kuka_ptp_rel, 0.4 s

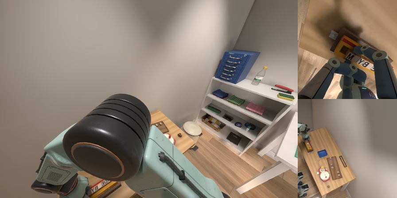R joints -46 28 107 -10 39 142, 314 345 75, 0 1 -100, 3 -100 -1, 37, tips 0 29 102, 22 12 147, -22 13 147. Torso joints 241. Base. Camera 48 161 707, 68 -46 -57, -56 -83 0

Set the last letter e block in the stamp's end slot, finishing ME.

PTP_REL {A1 3.27, A2 -4.22, A3 1.02, A4 1.22, A5 2.78, A6 -2.98}
GRIP(36.9)
SET_middle({middle_x -0.1, middle_y -0.1, middle_z -0.9})
